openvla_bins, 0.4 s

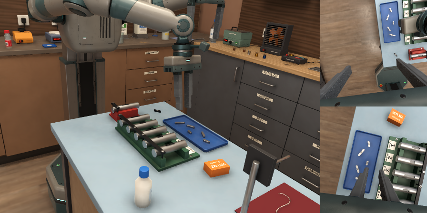R 80 -4 894, 3 97 22, -78 17 -61, 30. L 163 -270 1007, -7 92 39, -83 17 -54, 128. Camera 451, 7 -92 -39

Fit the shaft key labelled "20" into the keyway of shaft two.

138 145 137 125 138 130 59 128 128 128 128 128 128 255
